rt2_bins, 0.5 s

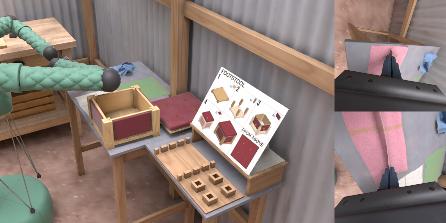R 575 55 21, 57 -1 -82, 82 -1 57, 2. L 587 242 21, 57 0 -82, 82 -1 57, 2. Base. Camera 43 -1941 1103, 42 74 -53, 87 -49 1

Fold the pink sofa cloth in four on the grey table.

0 122 128 133 128 127 128 186 123 128 133 128 128 128 186 128 128 128
